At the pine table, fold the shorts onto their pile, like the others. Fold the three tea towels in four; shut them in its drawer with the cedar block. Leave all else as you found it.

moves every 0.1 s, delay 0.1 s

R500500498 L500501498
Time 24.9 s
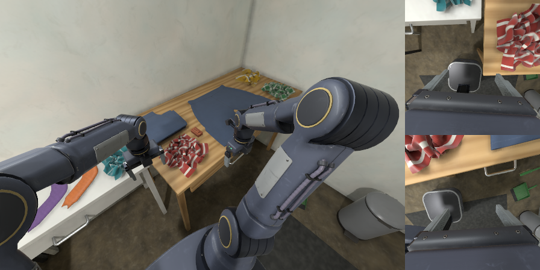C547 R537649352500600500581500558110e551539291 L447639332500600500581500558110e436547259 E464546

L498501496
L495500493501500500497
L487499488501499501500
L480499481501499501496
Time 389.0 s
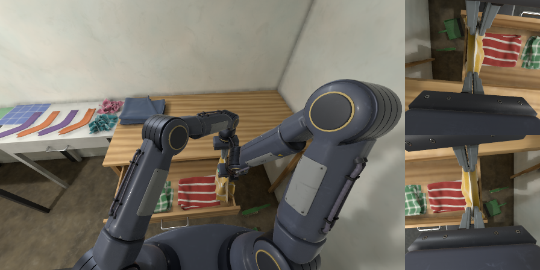C550 R527671333499597524600499509007e553544297 L524671357502599488400501491002e474577314 E494549

R491515498501500496500 L491515498501500497500
R487515497501500497500 L487514497501500497500
R484514497501500497500 L484513497501500496500
R482513497500500497500 L482512498500500496500
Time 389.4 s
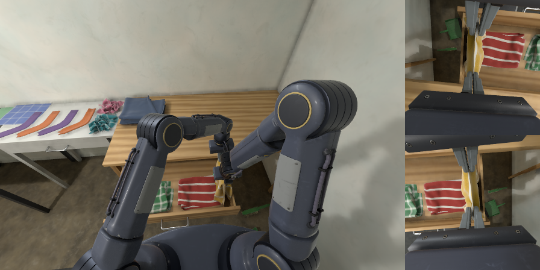C550 R522676333503597525599494509007e542547302 L520677357507599488401506491002e469577316 E494549

R482512497500500497500 L482512498500500497500
R482512497500500497500 L482511497501500497500
R483512496501500497500 L482511497501500497500e487497502
R482513497501500498500 L482512497
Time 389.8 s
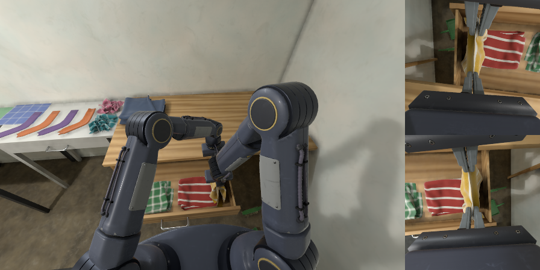C550 R515681332508597525599490509006e531551305 L513681356511599489401510491002e463576317 E494549

R482513497500500498500 L483513497500500498500
R483513497500500498500 L483513498500500498500
R483513497 L483513498500500498500
R485513497501500498500 L484512498500500498500
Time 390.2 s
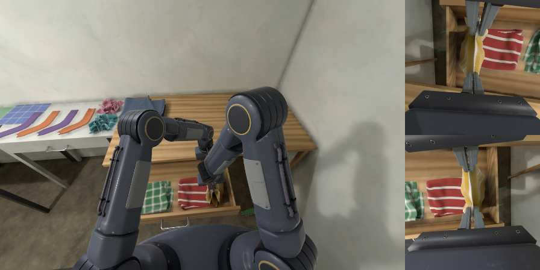C550 R508686331510596525599487509006e522555307 L506686355514598489401513491002e458577319 E494549

R487511498 L487511498
R491508498500500499500 L491508498501500499500
R495505498 L494505498
R498503498 L497502499
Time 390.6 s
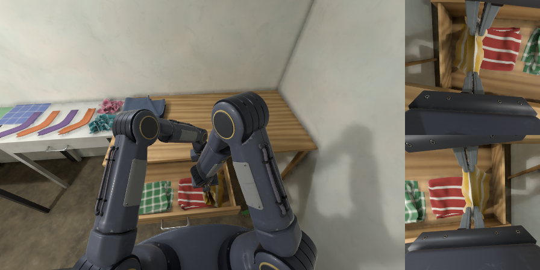C550 R504690331512596525599485509006e517559309 L502690355516598489401515491002e455577320 E494549

hold
hold
R500501499
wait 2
R498502499 L498502499
R496504499500500499500 L496504499500500499500
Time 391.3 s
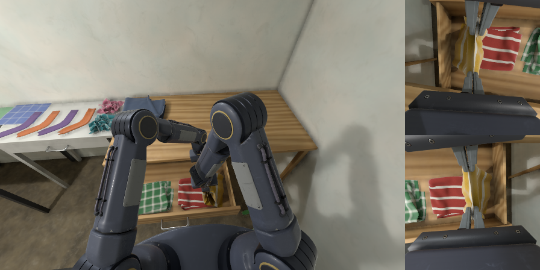C550 R504690331512596525599486509006e516559309 L501690355515598489401514491002e455577320 E494549

R492508498 L491508498
R488511497500500498500e484509501 L488511498500500498500
R485514497e480513501 L484514497500500498500
R483515497501500498500e481515502 L483515497500500498500
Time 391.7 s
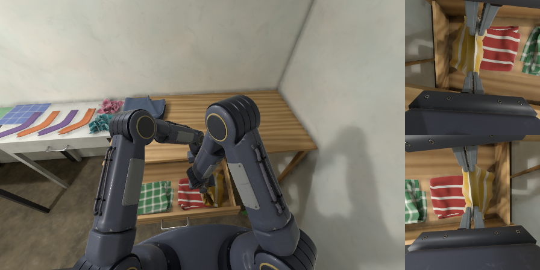C550 R499693331514596525598484509006e510563309 L497693355517598489402516491002e450579321 E494549

R483516497501500497500e483516503 L483516497501500498500
R483516497e484517503 L483515498501500497500
R484516498500500498500e485516503 L483515498
R484516498500500498500 L484515498500500498500
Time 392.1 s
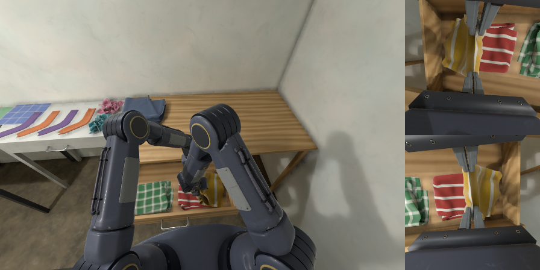C550 R493699330517595526598480509006e503570310 L490699354521597490402520491002e444583323 E494549

R484516497500500498500 L484516498500500498500
R484516497500500498500 L484516497500500497500
R484515498501500498500 L484515497
R484515498501500498500 L485515498501500498500
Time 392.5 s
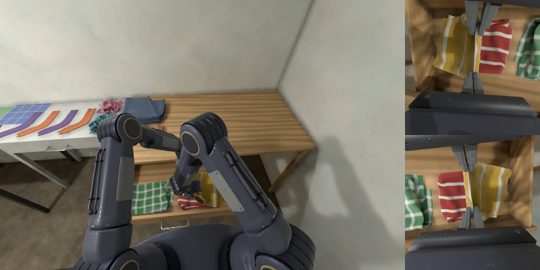C550 R486706329520595526597477509006e497577311 L484706353524597489403523491002e438587325 E494549

R485515497500500498500 L484516498501500498500
R485515497500500498500 L485516498501500497500e477514501
R486514498500499498500 L487513498e478513500
R488513498 L488512498500500498500e479514500
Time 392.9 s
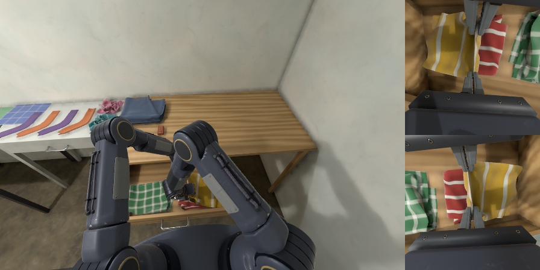C550 R480712328523594526596474509006e492585312 L477712353527596490404526492002e430593325 E494549

R489512498500500499500 L488511498e479514499
R489511498501500499500 L489511498500500498500
R488512498501500498500 L489512498
R489511498 L489511498501500498500e480514497
